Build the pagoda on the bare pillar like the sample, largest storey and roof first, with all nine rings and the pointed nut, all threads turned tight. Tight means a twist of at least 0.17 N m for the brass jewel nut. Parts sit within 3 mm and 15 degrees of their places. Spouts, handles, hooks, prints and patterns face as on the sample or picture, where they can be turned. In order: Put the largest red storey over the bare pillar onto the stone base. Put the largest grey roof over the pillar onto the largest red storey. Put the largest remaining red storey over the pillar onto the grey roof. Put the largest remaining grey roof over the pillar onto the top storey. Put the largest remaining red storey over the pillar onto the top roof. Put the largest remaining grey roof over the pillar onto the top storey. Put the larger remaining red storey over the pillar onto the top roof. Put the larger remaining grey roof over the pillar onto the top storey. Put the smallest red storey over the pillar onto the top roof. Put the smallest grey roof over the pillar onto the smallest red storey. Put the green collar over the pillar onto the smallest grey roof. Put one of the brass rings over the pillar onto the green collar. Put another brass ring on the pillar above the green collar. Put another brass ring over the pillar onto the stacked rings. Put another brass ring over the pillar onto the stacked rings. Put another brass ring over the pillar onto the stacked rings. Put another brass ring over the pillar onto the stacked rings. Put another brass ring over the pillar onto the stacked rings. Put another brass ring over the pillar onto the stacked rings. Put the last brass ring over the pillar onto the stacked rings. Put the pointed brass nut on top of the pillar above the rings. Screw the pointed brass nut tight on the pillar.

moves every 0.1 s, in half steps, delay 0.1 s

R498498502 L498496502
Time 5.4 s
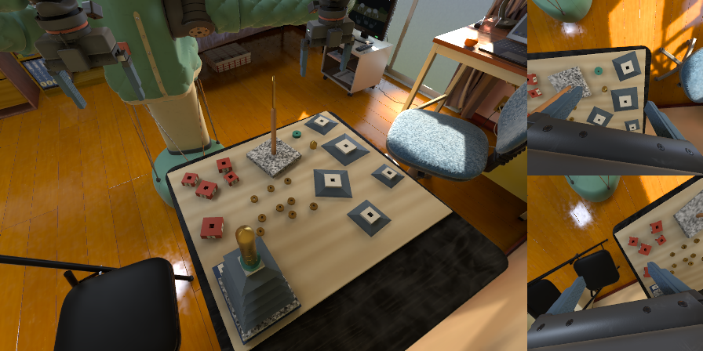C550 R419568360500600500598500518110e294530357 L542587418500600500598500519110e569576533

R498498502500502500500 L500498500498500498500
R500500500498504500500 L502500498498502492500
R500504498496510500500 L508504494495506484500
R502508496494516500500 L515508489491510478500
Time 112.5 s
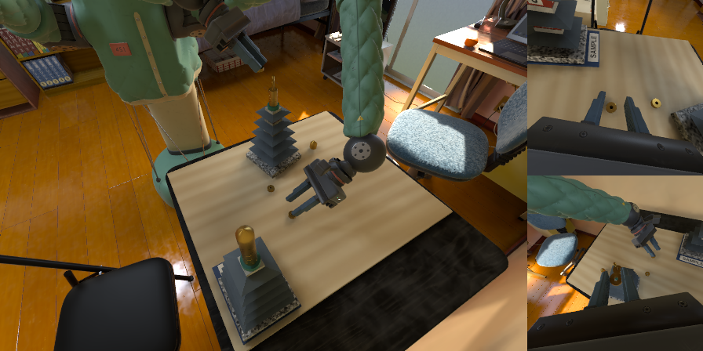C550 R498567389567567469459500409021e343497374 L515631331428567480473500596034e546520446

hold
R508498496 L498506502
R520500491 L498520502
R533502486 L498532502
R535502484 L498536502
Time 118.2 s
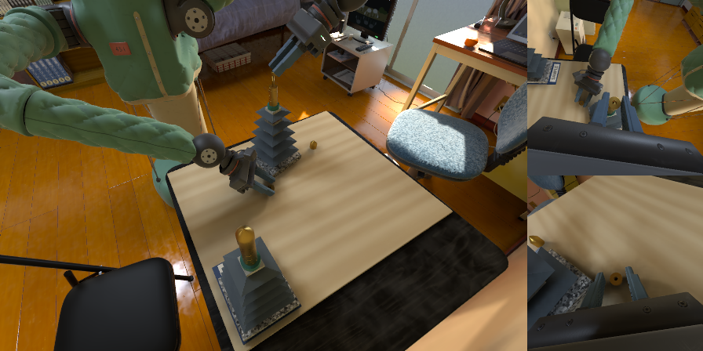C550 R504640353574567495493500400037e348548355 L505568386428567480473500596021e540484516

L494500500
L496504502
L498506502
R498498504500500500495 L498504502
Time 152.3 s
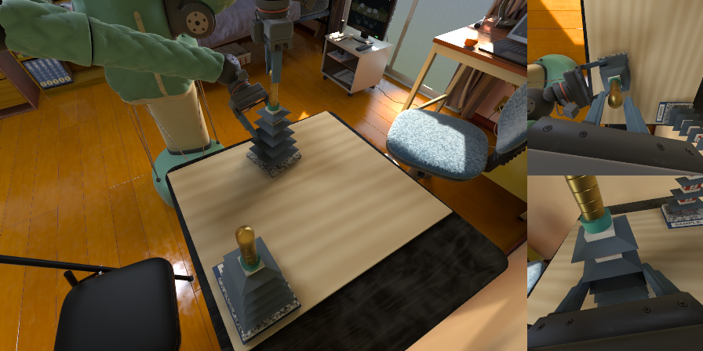C550 R502614390556553436425500434092e373528369 L505572386500600500537500407033e541484503

L498496502500408500500
L498496502500428500500
L498496502500458500500
hold
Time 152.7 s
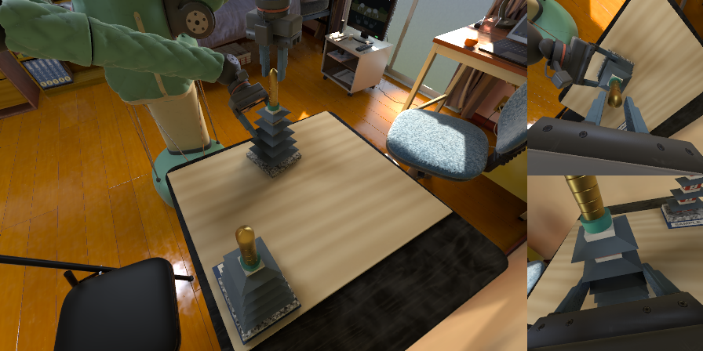C550 R502614390556553437425500434092e373528369 L505572386500600500584500446033e529472503

hold
L498496502500502500483
hold
hold
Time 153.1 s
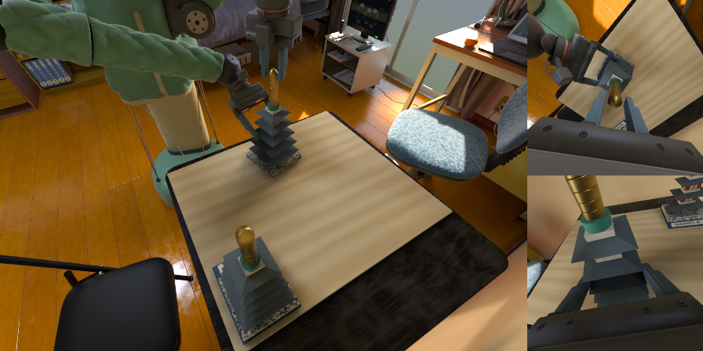C550 R502614390556553436425500434092e373528369 L505572386500600500586500449027e528470503

hold
L498496502500504500500
L498496502500526500500
L498498502500554500500
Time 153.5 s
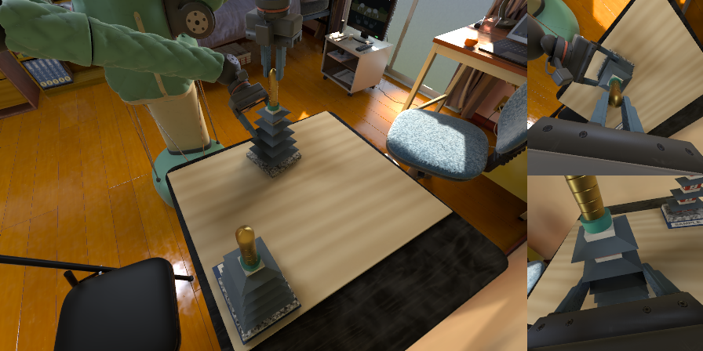C550 R502614390556553436425500434092e373528369 L505572386500600500584500445023e528471503

L498498502500580500500
L496498502500600500500e567572491
L496498502500606500500
L496498502500610500500
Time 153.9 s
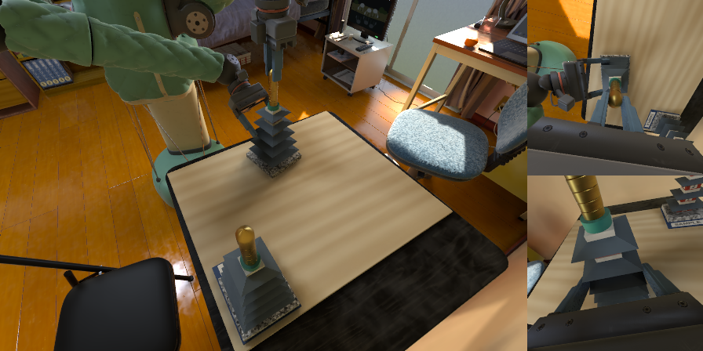C550 R502614390556553436425500434092e373528369 L505572386500600500536500407023e537480503

L496498502500610500500
L496498502500610500500e549570486
L496498502500608502500
L496498502500606502500
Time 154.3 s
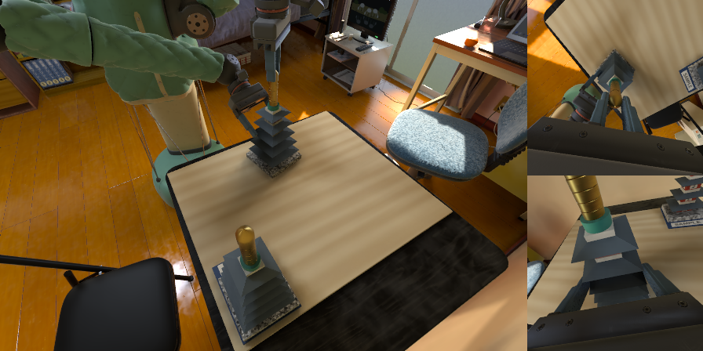C550 R502614390556553436425500434092e373528369 L505572386501600500457500410023e548494503

L496498502500608500500
L496498502500608500500e531552484
L496498502500606500500
L498498502500608500500
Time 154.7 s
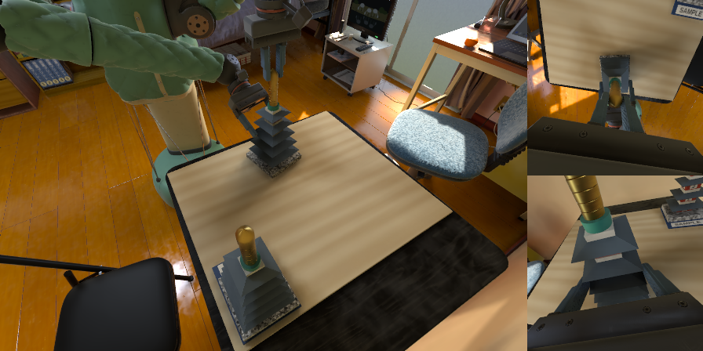C550 R502614390556553436425500434092e373528369 L505572386501600500406500467023e554504502

L498498502500610500500
L498498502500608500500e517540485
L498498502500606500500
L498498502500608500500
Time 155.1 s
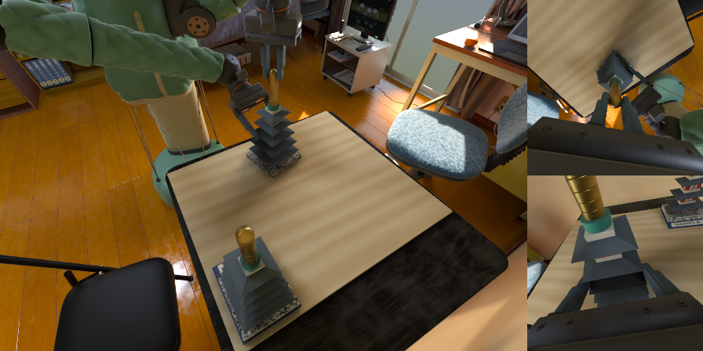C550 R502614390556553436425500434092e373528369 L505572386500600500411500545023e558512501

L498500502500608500500e513532485
L498500502500610500500
L498502502500608500500
L498502502500610500500e509526486
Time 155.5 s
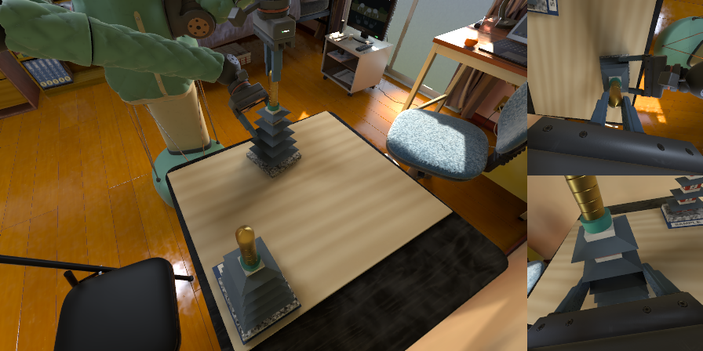C550 R502614390556553436425500434092e373528369 L505572386500600500480500598023e561519499

L498504502500610500500
L498504502500610500500
L498504502500608500500e507522488
L498504502500608500500
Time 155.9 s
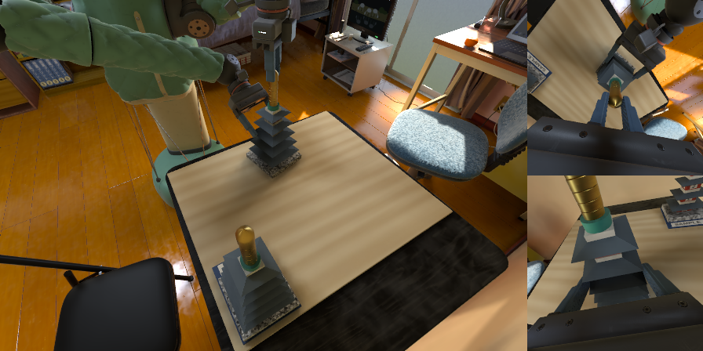C550 R502614390556553436425500434092e373528369 L505572386500600500548500588023e562522499

L498504502500608500500
L498504502500610500500e507522488
L498504502500608500500
L498504502500606500500
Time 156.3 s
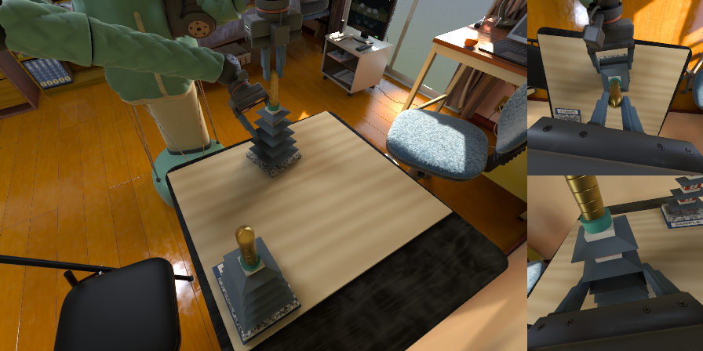C550 R502614390556553436425500434092e373528369 L505572386500600500597500526023e563526497

L496504502500590500500
L496504500500572500500e505516490
L496504502500542500500
hold
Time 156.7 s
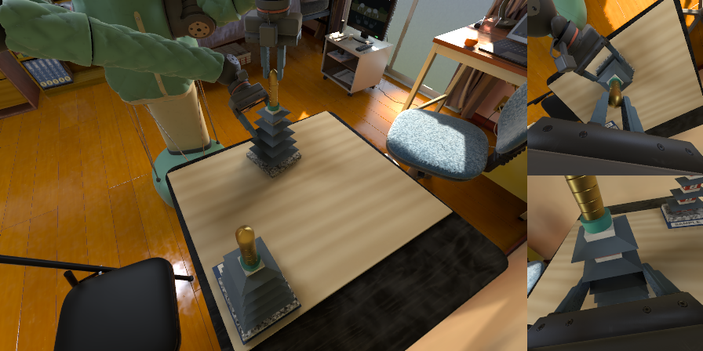C550 R502614390556553436425500434092e373528369 L505572386500600500594500467023e564528497

hold
hold
L496504502500490500510
L496504502500476500500
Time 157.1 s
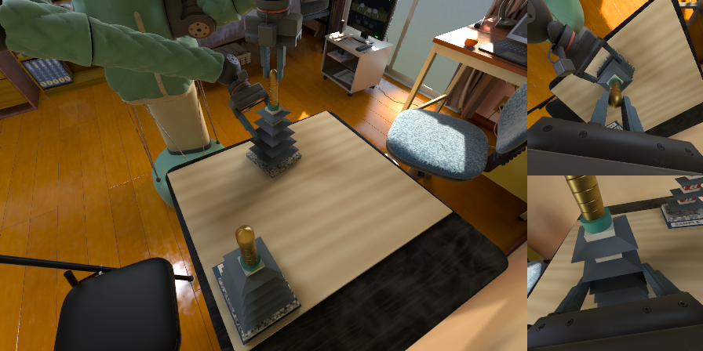C550 R502614390556553436425500434092e373528369 L505572386500600500594500465023e564528496

L496502502500440500500
L498496500498406500500
L498492502500392498500e498492498
L496492502500388500500
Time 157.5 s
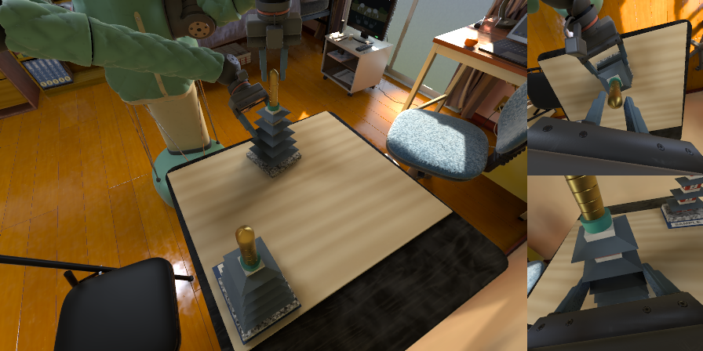C550 R502614390556553436425500434092e373528369 L506573386500600500599500514033e564527497

L496494502500388500500
L498494502500390500500
L498496502500388500500e496488500
L498496502500388500500
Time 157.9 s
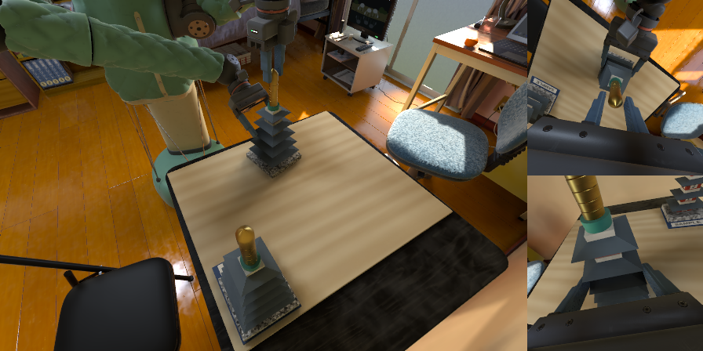C550 R502614390556553437425500434092e373528369 L505572386500600500556500583033e563523498

L498496502500390500500
L496496502500388498500e494484498
L496496502500390498500
L498498502500388500500
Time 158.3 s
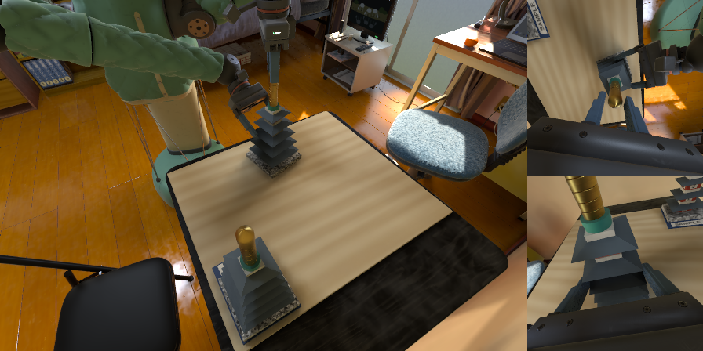C550 R502614390556553436425500434092e373528369 L505572386500600500478500598033e561519499

L498496502498388500500
L498496502498388500500e492480500
L498496502500388500500
L498498502500388500500e488476495
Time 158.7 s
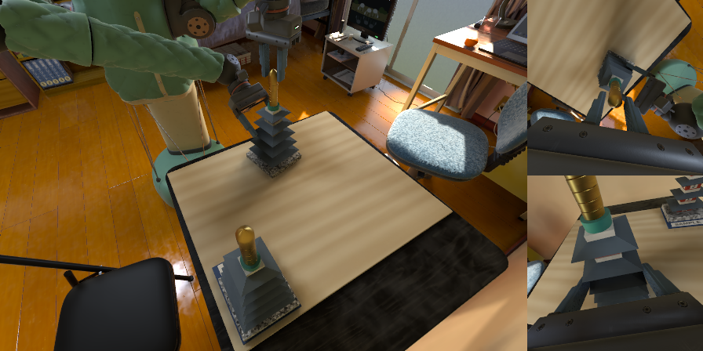C550 R502614390556553437425500434092e373528369 L505572386500600500414500550033e559514500

L496496502500388500500
L496496502500388500500
L498496502500390500500e482466497
L498496502500388498500
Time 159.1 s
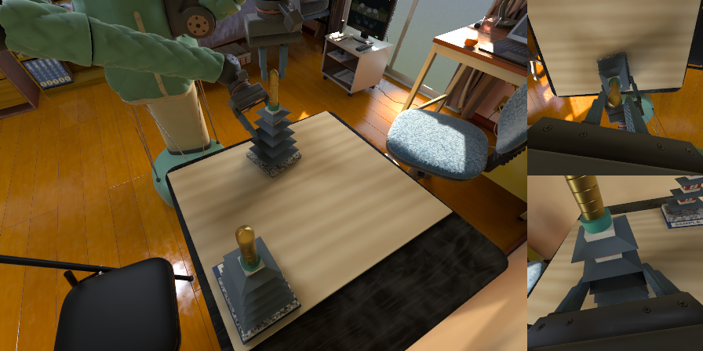C550 R502614390556553436425500434092e373528369 L505572386500600500405500470033e556507501

L498496502500390498500e478462495
L498496502500390500500
L498496502500388500500
L498496502500390500500
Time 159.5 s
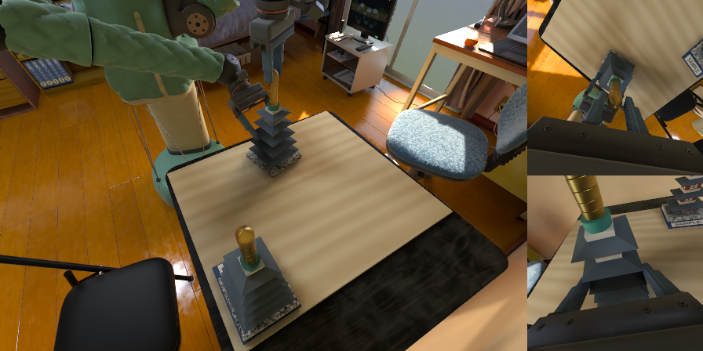C550 R502614390556553436425500434092e373528369 L505572386500600500458500409033e551498503

L496496502500390500500e462448492
L498496502500390500500
L498496502500388498500e453442488
L498496502500390498500
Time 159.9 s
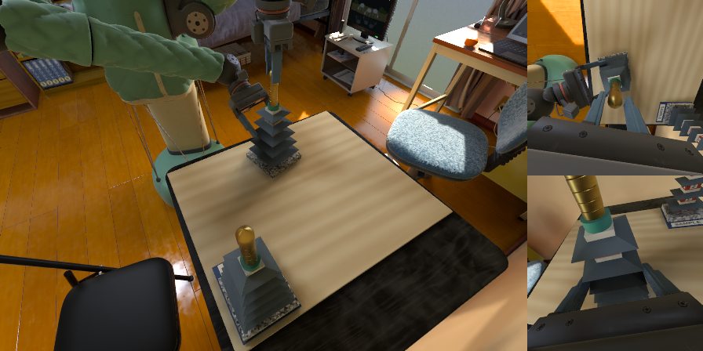C550 R502614390556553436425500434092e373528369 L505572386500600500537500407033e542485503

L498496502500406500500
L498496502500428500500
L498496502500460500500
hold
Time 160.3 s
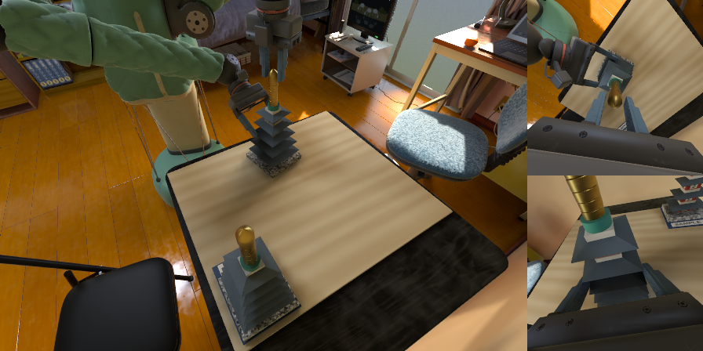C550 R502614390556553437425500434092e373528369 L505572386500600500585500447033e530473503

hold
L498496502500500500483
hold
hold
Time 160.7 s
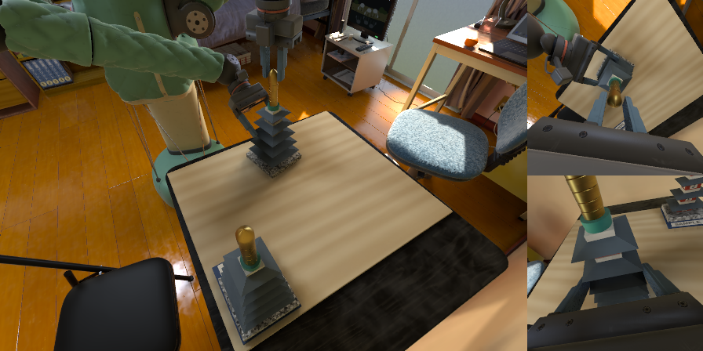C550 R502614390556553436425500434092e373528369 L505572386500600500586500448023e529472502

hold
L498498502500504500500
L498498502500528500492
L498498502500554500500e545546490
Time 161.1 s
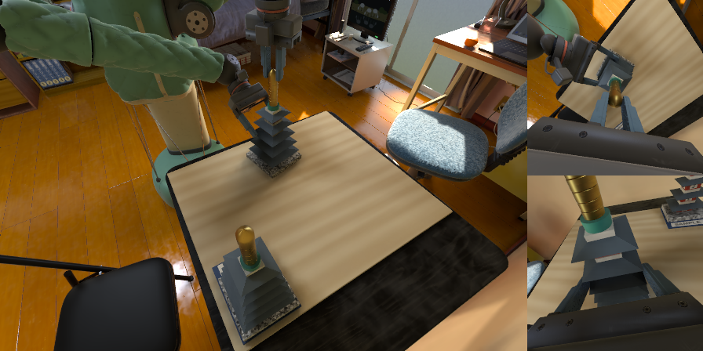C550 R502614390556553436425500434092e373528369 L505572386500600500584500446023e529472503

L498498502500582500500
L498498502500598500500
L498498502500608500500e563574489
L498498502500612500500
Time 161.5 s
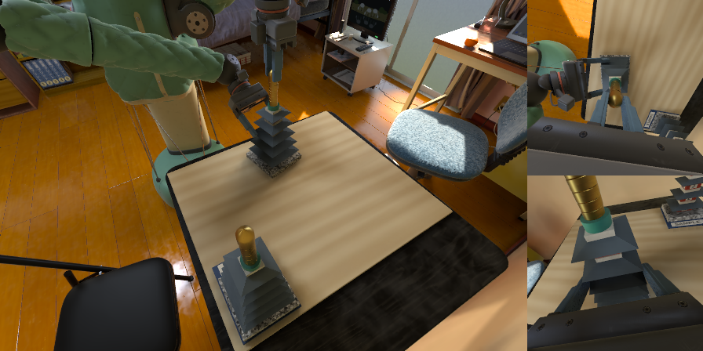C550 R502614390556553437425500434092e373528369 L505572386500600500528500404023e542485503

L498498502500610500500
L496498502500610500500e545566484
L498498502500610500500
L498498502500608500500
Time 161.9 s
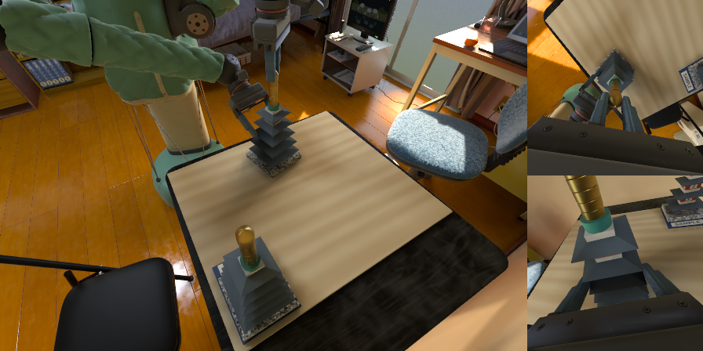C550 R502614390556553436425500434092e373528369 L505572386500600500458500409023e549495503

L498498502500610500500
L498498502500612500500e529552483
L498498502500612500500
L498498502500614500500
